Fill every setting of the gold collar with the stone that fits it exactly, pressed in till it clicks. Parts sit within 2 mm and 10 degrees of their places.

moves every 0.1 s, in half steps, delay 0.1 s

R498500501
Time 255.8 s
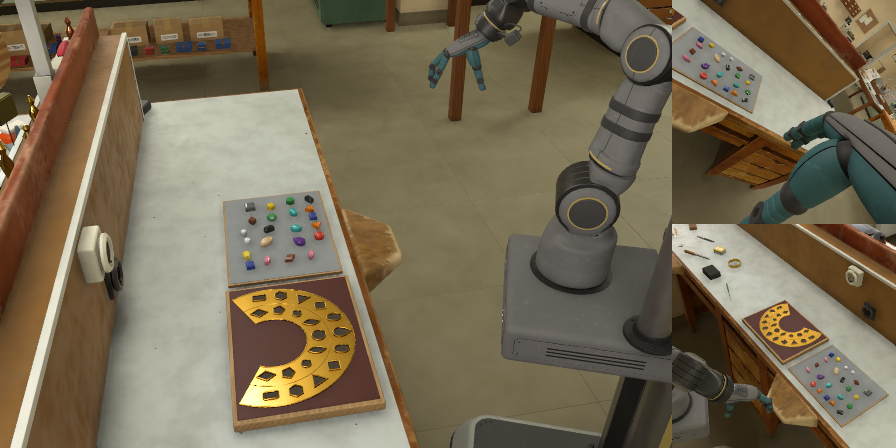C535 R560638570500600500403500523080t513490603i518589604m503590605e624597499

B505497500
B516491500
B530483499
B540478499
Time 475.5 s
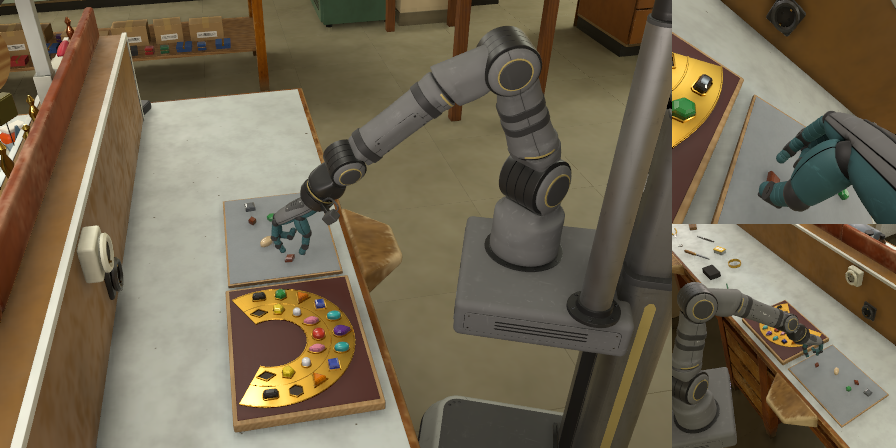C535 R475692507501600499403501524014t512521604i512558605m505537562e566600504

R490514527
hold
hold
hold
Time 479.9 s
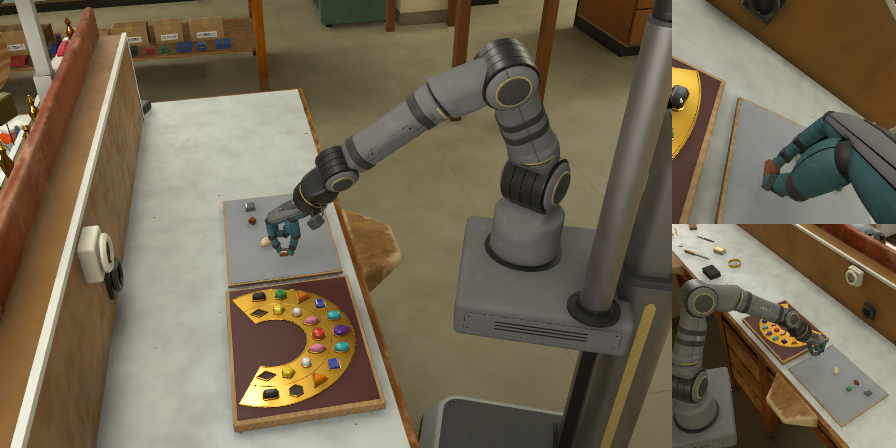C535 R472689500500600500409500541002t513528605i514550606m506537555e565604492

R469500382500532500500
R469504382500532500500
R472510392500532500500
R477512407500530500500
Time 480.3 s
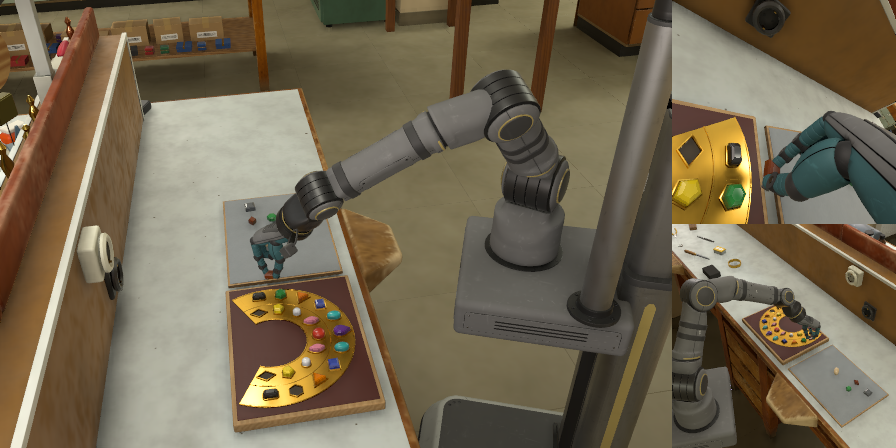C535 R467689480500600500419500558002t513528605i514550606m506537555e560614478

R482514433500526500500
R488512455499522503500
R494508478498514501500
hold
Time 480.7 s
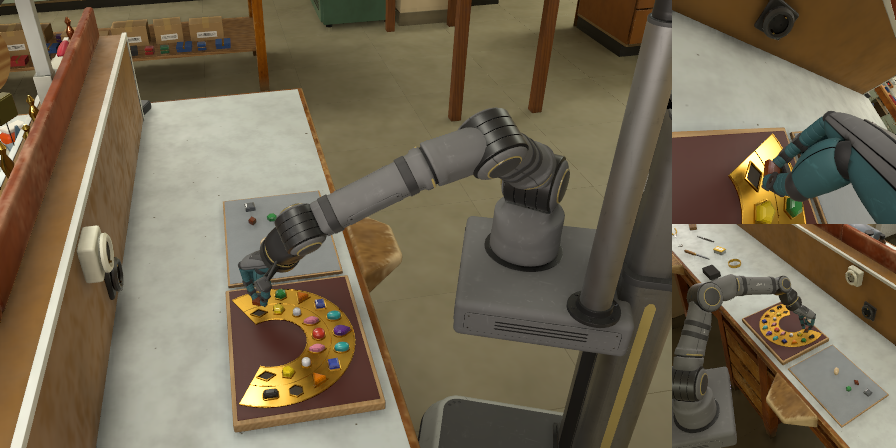C535 R464691468500600500429500570002t513528605i514550606m506537555e556622472

hold
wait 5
R499498503
hold
hold
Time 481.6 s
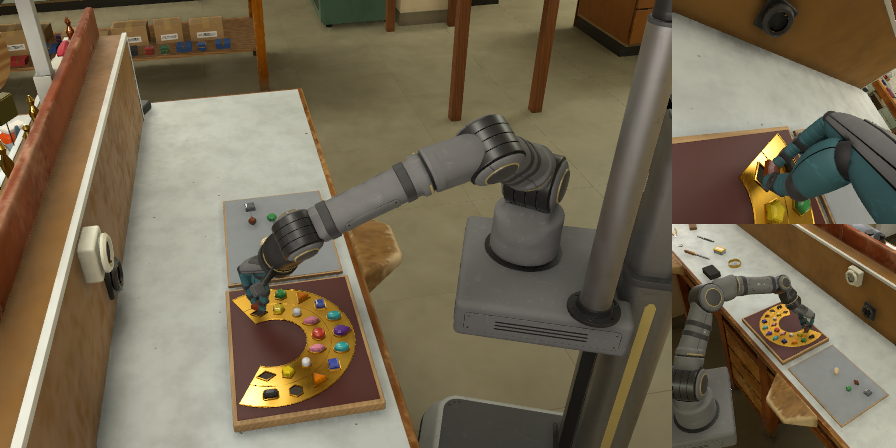C535 R463691468500600500430500571002t513528605i514550606m506537555e556622472

R499504503503506501500
R502508504503510501500
R501512502503510501500
R501512502
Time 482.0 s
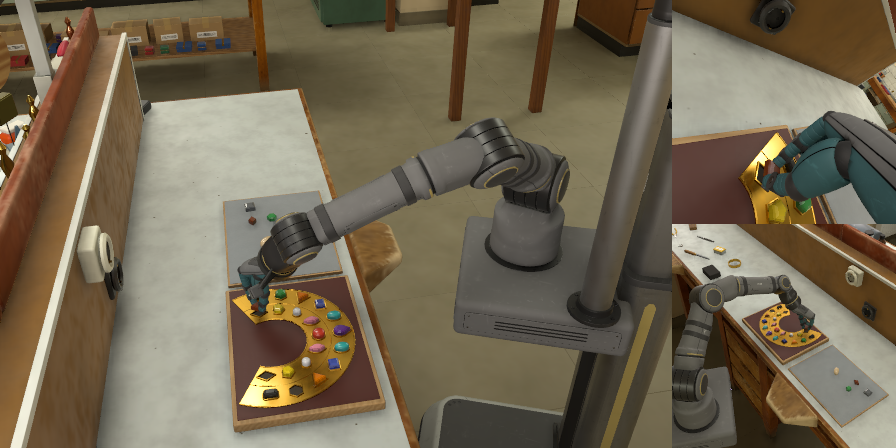C535 R464692468500600501433499574002t513528605i514550606m506537555e556623472

R499512503
R499512503
hold
Rt503509497i501491497
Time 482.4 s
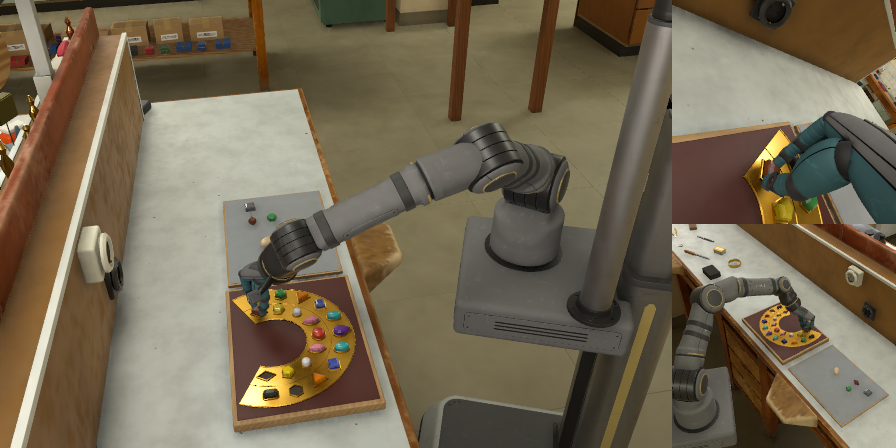C535 R463695468500600501434499575002t513528605i514550606m506537555e555625471

hold
hold
hold
Rt501507498i501494498
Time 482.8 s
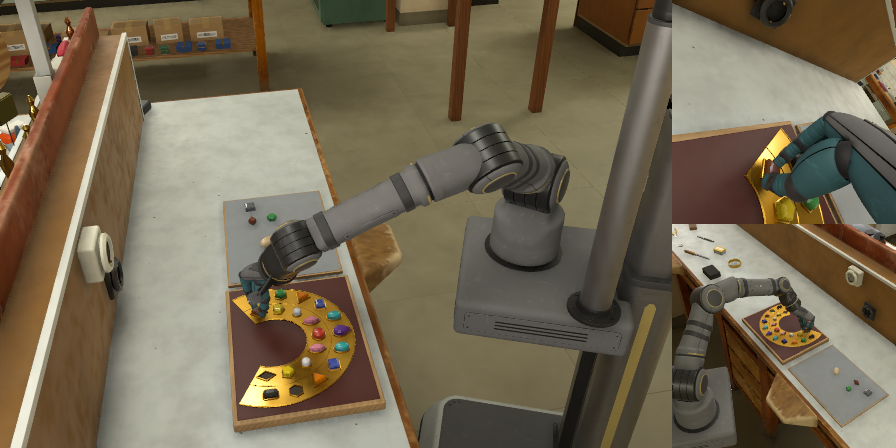C535 R463695468500600501434499575003t514528605i513550606m506537555e555625471

R501498502t500502499i500498499
R501496502t500499500i500501500
R499494503t500499500i500501500
R499494503t500498500i500502500
R499492503t501498500i500502500
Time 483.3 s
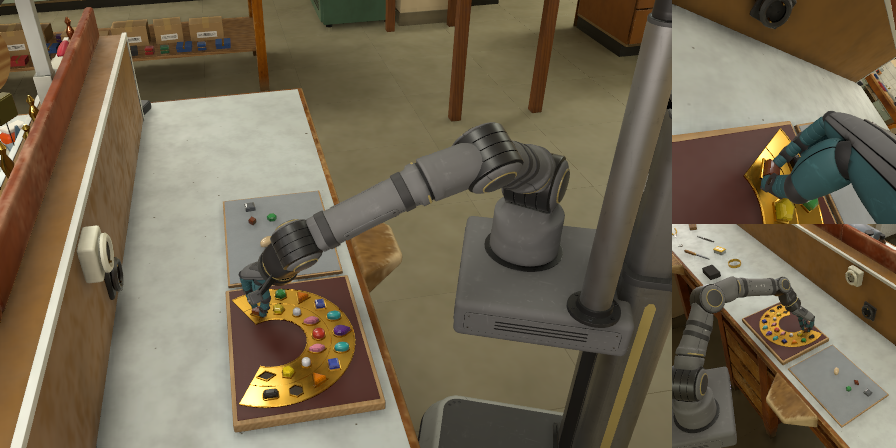C535 R463694468499600501434499575005t513527605i513552606m506537555e555624471

R501482502494500496500t500495500i499506500m500500501
R501472502489500492500m500499503
R511476495486500489500i499503499m500498504
R520486486486500489500
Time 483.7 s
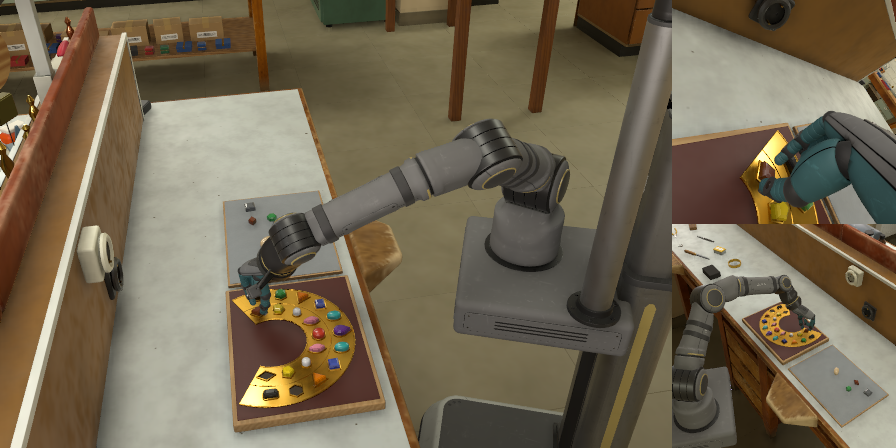C535 R464691468502600497434503575012t513522605i513557606m506536557e555622473

R519496484m500500502
R512498492496500495500m500500502
hold
Rm500500502
